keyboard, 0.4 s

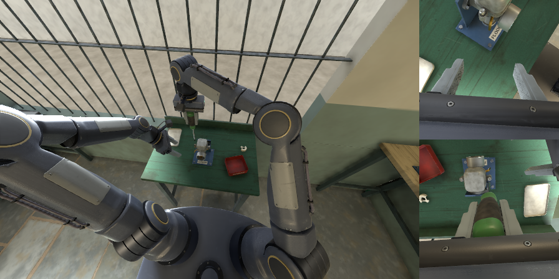R -76 430 435, 0 100 0, -100 0 9, 29. L -162 571 389, 47 87 17, 34 0 -94, 70. Base. Head 9 52. Camera 1534, 0 79 61, 100 0 0

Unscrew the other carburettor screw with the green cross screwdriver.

R> d9 r11 s1 e48 x10
